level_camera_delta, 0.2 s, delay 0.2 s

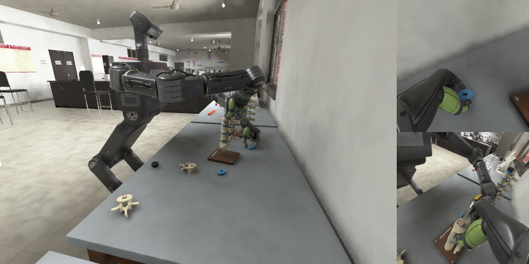R 120 201 798, -36 93 3, 6 -1 100, 26, tips 15 18 124, 15 74 125, 7 45 63, -10 43 56, -22 42 51. L 273 376 907, -12 92 -38, -95 0 32, 18, tips 16 -23 124, 16 -69 125, 6 -44 75, -10 -40 66, -22 -39 59. Base. Camera 391, 0 31 95, 100 1 0

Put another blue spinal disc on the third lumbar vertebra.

R500500500500500500485t499514498i502485497m500500500r500500500l500500500 L500500500500500500484t500494499i501506499m500500498r500500498l500500500 B500500500
